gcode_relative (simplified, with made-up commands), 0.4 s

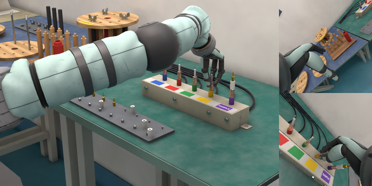R 729 -193 94, 0 0 -100, 100 -1 0, 5, tips 13 29 105, 21 45 106, 5 48 105. L 373 467 290, 0 0 -100, -100 0 0, 81, tips 13 10 103, 18 -89 104, 3 -90 105. Base. Camera -185 -946 544, 61 70 -38, 75 -66 -2

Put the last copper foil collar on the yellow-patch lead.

T1 G91 G1 X-1.8 Y-0.1 Z12.6 A0.0 B0.0 C0.0 S11.5
T1 M100 (thumb) -0.4 -5.5 0.4
T1 M100 (index) 0.3 5.0 0.3
T1 M100 (middle) 0.0 3.7 0.2
